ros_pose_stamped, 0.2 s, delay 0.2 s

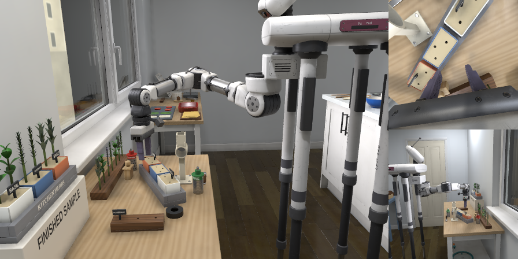R 686 95 142, -2 0 -100, 14 99 0, 52. Base. Camera 319 1207 539, 15 -96 -25, -99 -15 -3
pose: {position: {x: 0.6860, y: 0.0953, z: 0.1418}, orientation: {x: -0.072, y: -0.997, z: 0.000, w: 0.012}}
gripper: {position: 0.0519}
base: {forward: 0.0000, left: 0.0000, turn_left: 0.000}

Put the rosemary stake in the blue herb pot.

pose: {position: {x: 0.6857, y: 0.1887, z: 0.1338}, orientation: {x: 0.231, y: -0.973, z: 0.006, w: 0.018}}
base: {forward: -0.0002, left: -0.0002, turn_left: 0.000}
